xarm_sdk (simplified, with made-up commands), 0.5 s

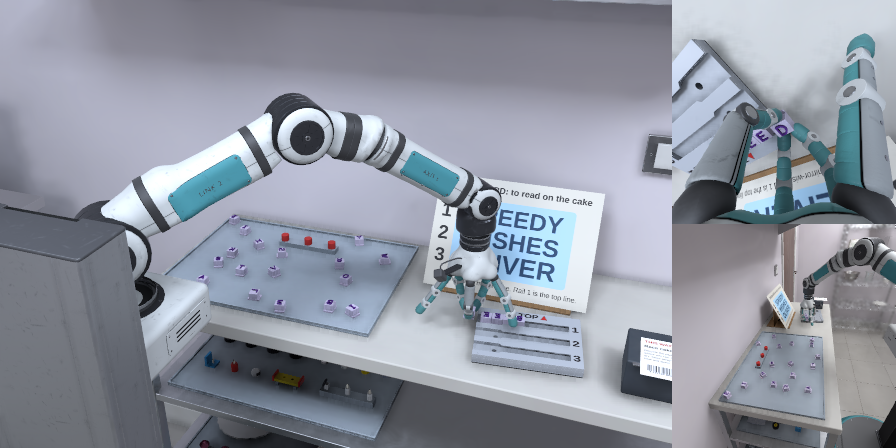R 523 -501 42, 0 0 -100, 99 12 0, 18, tips 0 -17 146, 99 -32 141, 10 14 146, -10 14 147, -89 -29 145. Base. Camera -716 -707 860, 83 34 -45, 37 -93 -2
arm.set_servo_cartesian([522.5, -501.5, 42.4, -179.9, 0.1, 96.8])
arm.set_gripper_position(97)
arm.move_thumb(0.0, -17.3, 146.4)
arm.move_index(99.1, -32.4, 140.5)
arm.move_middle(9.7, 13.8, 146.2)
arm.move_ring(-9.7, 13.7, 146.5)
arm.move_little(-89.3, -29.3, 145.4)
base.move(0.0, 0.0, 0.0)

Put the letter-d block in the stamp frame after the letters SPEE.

arm.set_servo_cartesian([527.3, -511.5, 41.5, -179.7, 1.8, 97.8])
arm.set_gripper_position(18)
arm.move_thumb(0.0, -4.5, 139.7)
arm.move_index(100.2, -32.8, 139.8)
arm.move_middle(4.8, 3.7, 140.9)
arm.move_ring(-4.7, 0.8, 139.5)
arm.move_little(-89.5, -29.3, 145.0)
